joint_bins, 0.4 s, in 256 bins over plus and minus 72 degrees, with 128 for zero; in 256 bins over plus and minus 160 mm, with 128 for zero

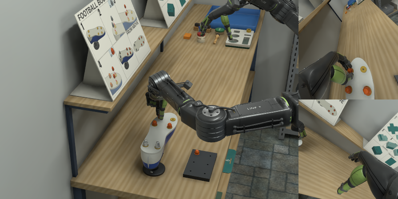R joints 102 52 -66 112 -103 99 -124, 469 -214 361, 0 0 -100, 100 0 0, 96, tips 15 -12 123, 21 106 124, 4 106 125, -13 107 122, -28 104 102. L joints 82 36 -81 77 98 -58 -26, 579 116 141, 0 1 -100, -46 89 1, 14, tips 16 -32 124, 23 -61 124, 6 -61 124, -10 -43 56, -22 -42 50. Torso joints 407. Base. Camera 21 1531 1074, 34 -80 -49, -92 -39 0

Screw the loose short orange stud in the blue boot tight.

128 128 128 128 128 128 128 255 128 128 128 128 128 128 128 128 128 128 128 128 128 128 128 134 130 116 152 76 127 228 36 128 128 128 128 128 128 128 128 128 128 129 129 128 128 129 128 128 128 128
